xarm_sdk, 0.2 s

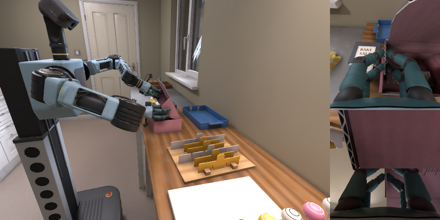R 525 -84 118, 99 -11 -10, 11 99 2, 0, tips 19 -5 130, 19 8 130, -19 7 131, -19 -6 130. L 531 122 161, 84 -4 -54, -4 -100 1, 0, tips 19 7 130, 19 -6 130, -19 -7 130, -19 6 130. Base. Camera 291 -813 420, 27 90 -35, 96 -28 1
right.set_servo_cartesian([524.9, -83.5, 118.3, 171.1, 84.0, 164.6])
right.set_gripper_position(0)
right.move_thumb(18.6, -5.1, 130.4)
right.move_index(18.6, 7.7, 130.3)
right.move_middle(-18.6, 7.1, 130.8)
right.move_ring(-18.6, -5.7, 130.4)
left.set_servo_cartesian([531.0, 122.4, 161.1, 178.5, -57.3, -0.7])
left.set_gripper_position(0)
left.move_thumb(18.5, 6.6, 130.1)
left.move_index(18.6, -6.4, 130.4)
left.move_middle(-18.6, -6.8, 130.4)
left.move_ring(-18.6, 6.0, 130.5)
base.move(0.0, 0.0, 0.0)

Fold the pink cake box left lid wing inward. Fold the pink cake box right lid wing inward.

right.set_servo_cartesian([523.1, -83.2, 113.9, 160.7, 87.0, 154.6])
right.move_thumb(18.6, 12.2, 120.7)
right.move_index(18.6, -17.5, 114.8)
right.move_middle(-18.6, -20.1, 113.2)
right.move_ring(-18.6, 20.1, 114.1)
left.set_servo_cartesian([526.4, 122.1, 156.9, 178.0, -59.8, -0.7])
left.move_thumb(18.6, -10.2, 121.3)
left.move_index(18.6, 18.7, 114.2)
left.move_middle(-18.6, 17.9, 115.0)
left.move_ring(-18.6, -19.4, 113.8)
